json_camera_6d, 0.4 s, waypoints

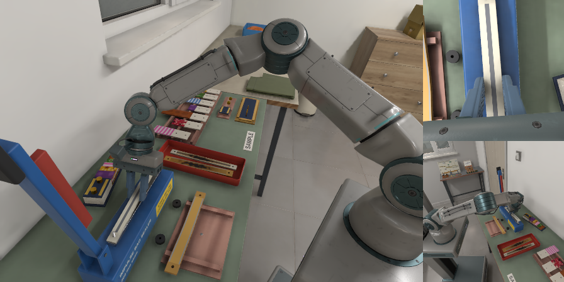R -193 137 642, -14 95 29, -97 -19 14, 22. Base. Camera 609, 7 -80 -59
{"arm": {"position": [-0.193, 0.137, 0.642], "rotation": [-0.187, 0.267, -0.945, -0.972, -0.187, 0.140], "gripper": 0.022}, "base": [0.000, 0.000, 0.000]}

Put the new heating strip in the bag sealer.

{"arm": {"position": [-0.190, 0.140, 0.639], "rotation": [-0.195, 0.263, -0.945, -0.969, -0.198, 0.145], "gripper": 0.017}, "base": [0.000, 0.000, -0.001]}
